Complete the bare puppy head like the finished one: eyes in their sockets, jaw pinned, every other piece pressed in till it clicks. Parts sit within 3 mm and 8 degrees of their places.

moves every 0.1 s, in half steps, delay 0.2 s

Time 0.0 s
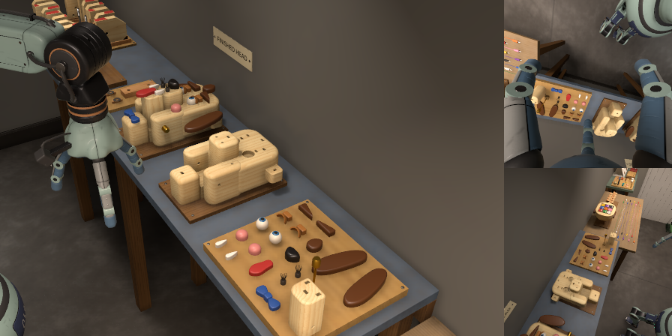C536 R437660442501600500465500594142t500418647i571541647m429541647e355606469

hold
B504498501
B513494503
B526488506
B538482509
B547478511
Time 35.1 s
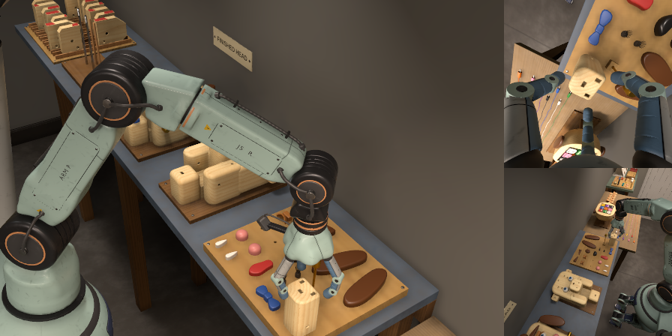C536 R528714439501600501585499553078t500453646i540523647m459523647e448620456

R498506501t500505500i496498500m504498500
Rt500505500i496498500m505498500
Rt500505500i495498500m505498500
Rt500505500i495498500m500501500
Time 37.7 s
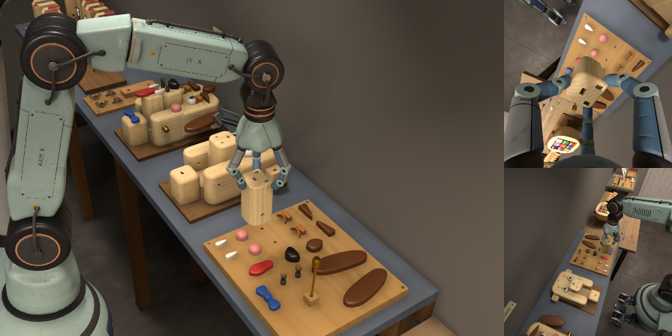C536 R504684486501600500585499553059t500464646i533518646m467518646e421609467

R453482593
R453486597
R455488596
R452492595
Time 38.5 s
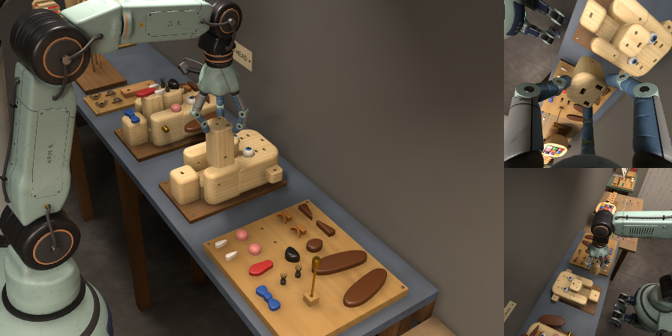C536 R484678528501600500585499553059t500464646i533518646m467519646e418608471

R460528583
R470538561
R481544537
R492538517
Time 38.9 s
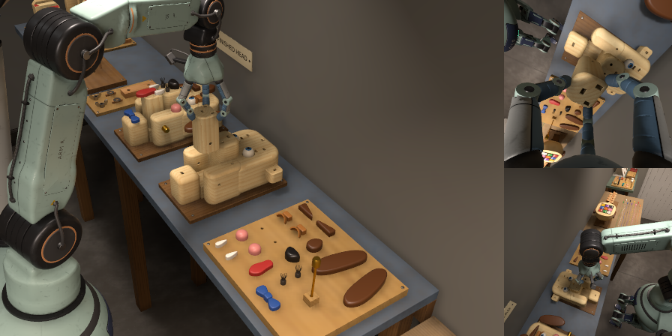C536 R475683547501600500585499553059t500464646i533518646m467519646e422611478

R498528505
R500512500500498500500
R502502499
hold
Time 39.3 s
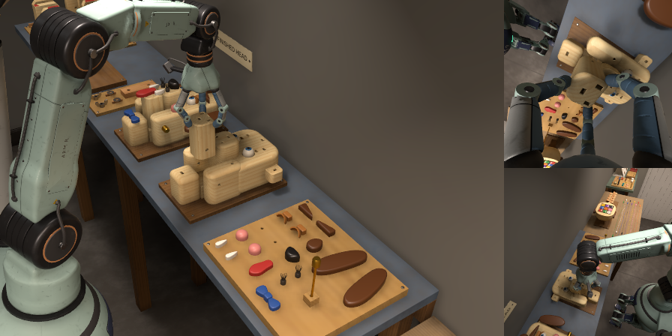C536 R473691550500600501585499553059t500464646i533518646m467519646e423612482

hold
R502508499
R502516499i471487488m529486488
R503522501
R503524501
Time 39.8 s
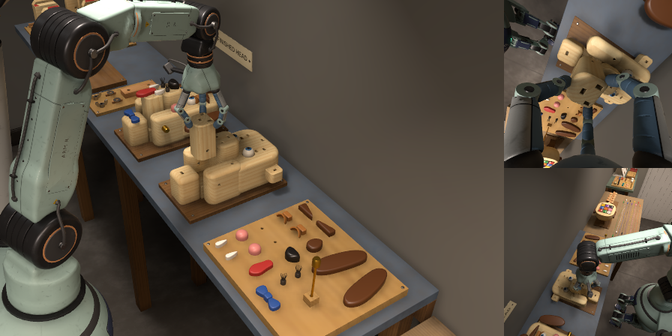C536 R473691550501600501584499554059t500464646i533518646m467519646e423612482

R501524502
R500524500
R500528500
R500534500
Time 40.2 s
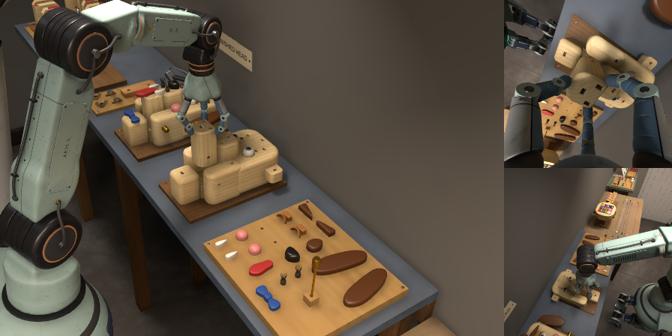C536 R474697551500600501584499554059t500464646i533519646m467519646e424612483

R500538500
R500538500
R500530500
R501520502
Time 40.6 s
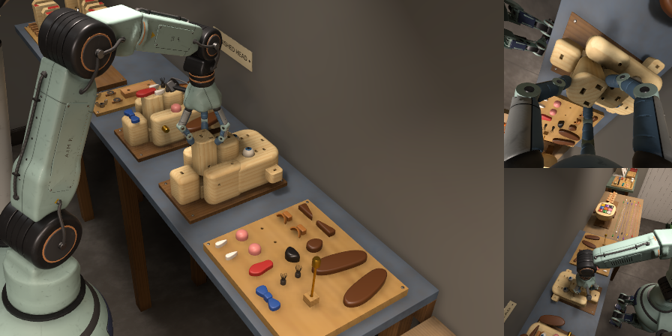C536 R474704551500600501584499554059t500464646i533519646m467519646e426613485

R501512502
R500508500t500520494m530487488
R500504500
R500502500
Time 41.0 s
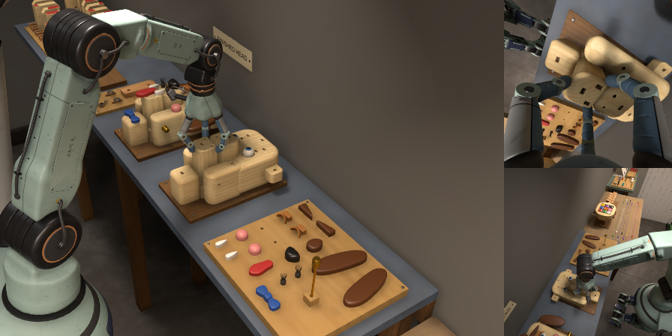C536 R474709551500600501584499554059t500464646i533519646m467519646e427614486

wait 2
R500500500t500510498i485492496m515493496
R500498500t500499500i499500500m500499500
Rt500498500i502501500m498501500
Rt500496500i503502500m497502500
R500498500t500496500i503502500m497502500
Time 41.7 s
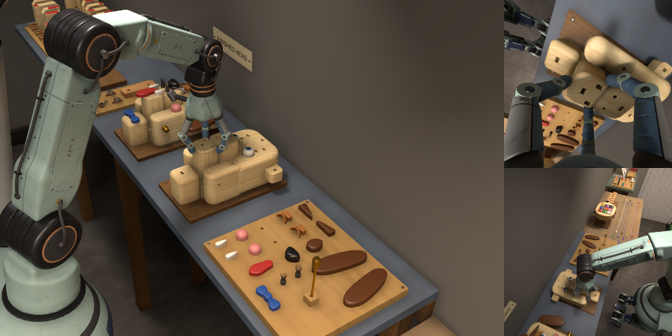C536 R474710551500600501584499554061t500464646i534520647m466520647e427614486

R500496500t500497500
R500488500t500498500i501501500m499500500
R502476499t500498500
R506460493500502500500t500498500
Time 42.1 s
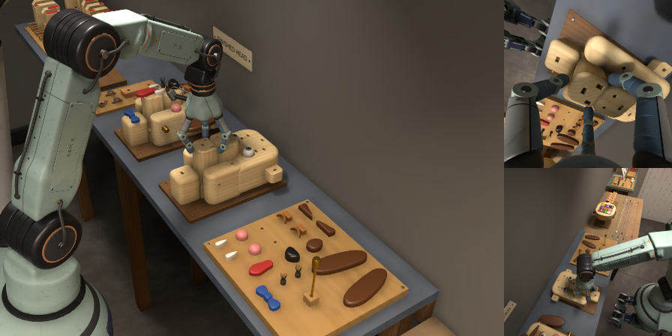C536 R474709551500600501584499554068t500460646i537522647m463522647e427614486

R510446483500504500500t500505500i495497500m505497500
R523444464499514498500t500511500i490494500m510494500
R535448445498524496500i490494500m510494500
R543456433498530496500t500511501i490493500m510494500
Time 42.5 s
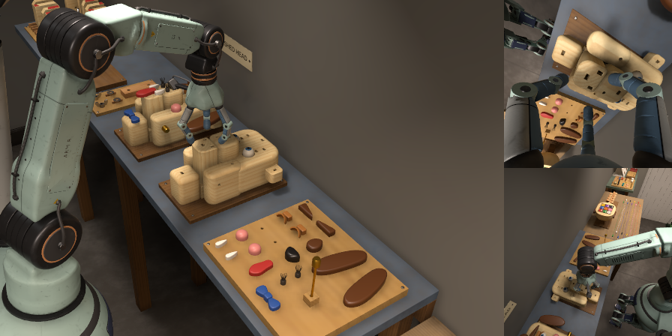C536 R476699548501600501586499551065t500461646i535521647m465521647e425613483

R546464430498536496500t500510501i490494500m510494500
R547470427498538495500t500505499i493496498m507496498
R548476424498538495500t500504500i496498500m503498500
R549480422499538494500t500507498i493496498m507496498
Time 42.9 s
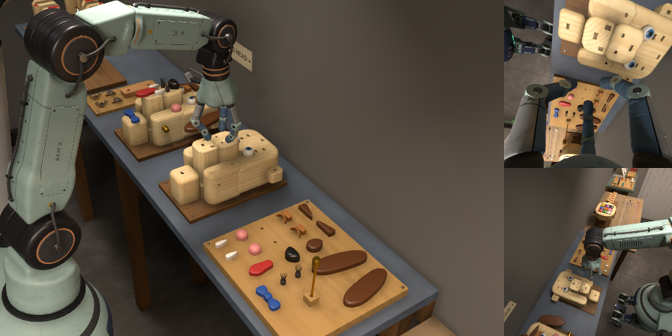C536 R485690533503600500596497528037t500474647i523513647m477514647e422610476

R549486424498536495500t500514495i485491493m515491493
R549488424497536493500t500503499i496497499m504497499
R549492424497538493500t500495502i504502502m496502502
R547494423498538495500
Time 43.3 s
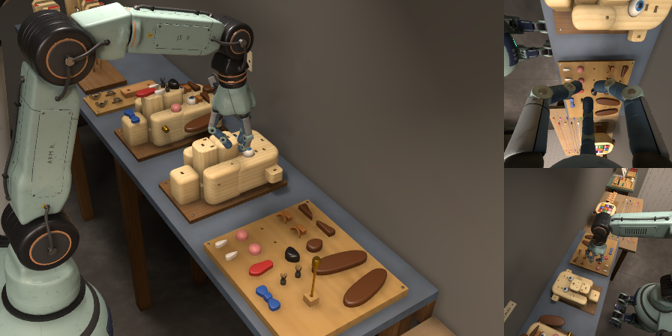C536 R496686516507600497600493500015t500484644i513508643m487508643e421609471

R549496422498536495500t500495502
R551500423498536495500m498501501
R551502423498538495500
R549504424497538493500
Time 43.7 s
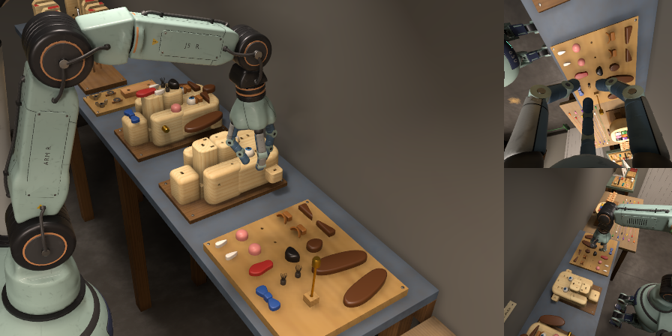C536 R506685498510599494595489472030t500477647i519511646m480511646e421609469

R549508422497538493500
R548512424498536495500
R549514424498536495500
R549518424498538495500
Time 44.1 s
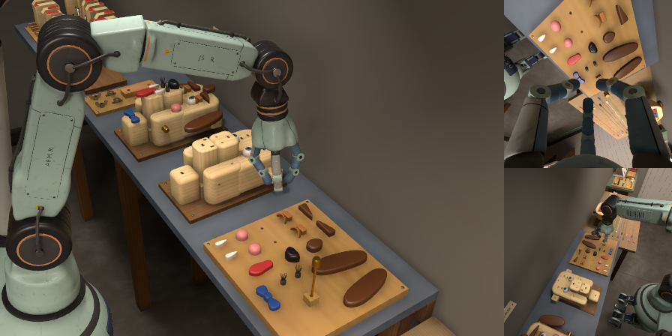C536 R517686481511599490583485446030t500477647i520511646m480512647e426610468

R548524424497538493500
R547532427497534493500
R543540433499530494500
R534546448500522496500
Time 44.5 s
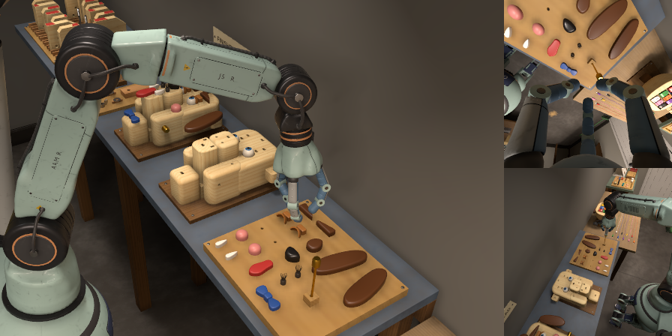C536 R527691464512598485564481425030t500477647i520511646m480512647e435613467

R522550466499512498500
R511540484
R503528497
R498514501
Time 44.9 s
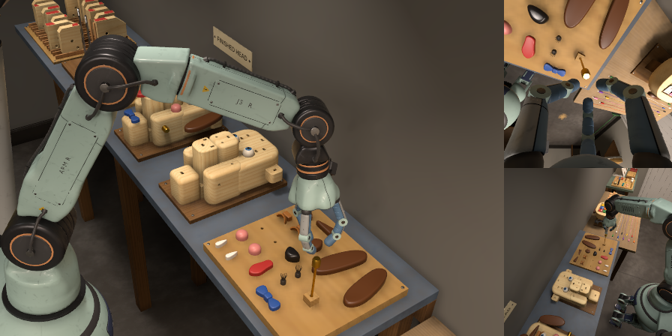C536 R534701453511598484552480417030t500477647i520511646m480512647e443617465

R498506501
hold
hold
R503512503498500501500
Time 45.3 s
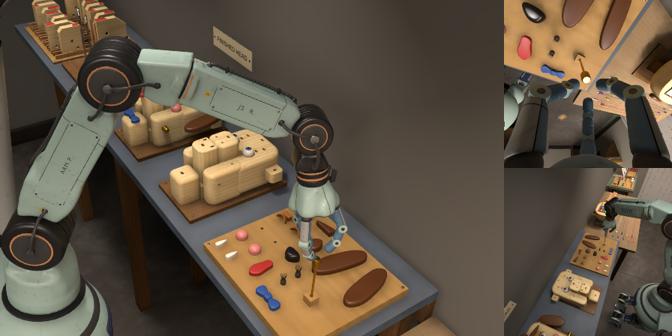C536 R534703453512598483552480417030t500477647i520511646m480512647e444617464

R507524506496500502500
R506532504496500502500
R503530501t500505500i496498500m504498500
R500522500
